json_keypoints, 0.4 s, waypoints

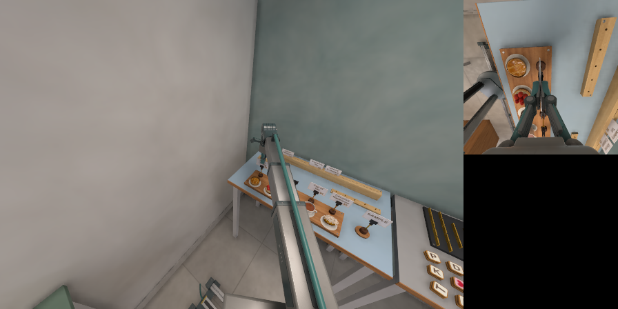R 805 80 151, 0 0 -100, 86 -51 0, 0. Base. Camera 40 181 795, 78 10 -62, 13 -99 0
{"arm": {"points": [805.1, 79.7, 271.0, 796.5, 85.1, 151.0, 813.9, 74.7, 151.0]}, "base": [0.0, 0.0, 0.000]}

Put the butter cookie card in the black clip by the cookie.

{"arm": {"points": [804.7, 79.5, 273.0, 796.6, 85.0, 153.0, 813.8, 74.7, 153.1]}, "base": [-0.3, -0.4, 0.000]}
